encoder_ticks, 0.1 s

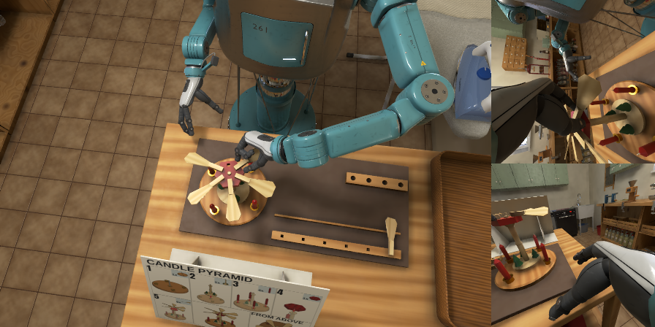R joints -28 0 -3 144 6 -49 52, 367 -168 86, 46 59 -66, 81 -58 4, 96, tips 15 -12 123, 21 106 124, 4 106 125. L joints 90 30 -85 89 119 -51 -97, 519 -5 211, 44 -41 -80, 66 75 -2, 11, tips 16 -28 124, 16 -65 126, 7 -44 66. Torso joints 301. Base. Camera 793 92 1034, -32 -10 -94, -23 97 -3
1727,2051,2017,3687,2113,1493,2645,96,15,-12,123,21,106,124,4,106,125,3075,2392,1086,3061,3397,1464,940,11,16,-28,124,16,-65,126,7,-44,66,301,0,0,2048

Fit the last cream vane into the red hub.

1727,2051,2017,3687,2113,1493,2645,96,15,-12,123,21,106,124,4,106,125,3075,2392,1086,3061,3397,1464,940,13,16,-27,124,16,-66,126,7,-44,71,301,0,0,2048
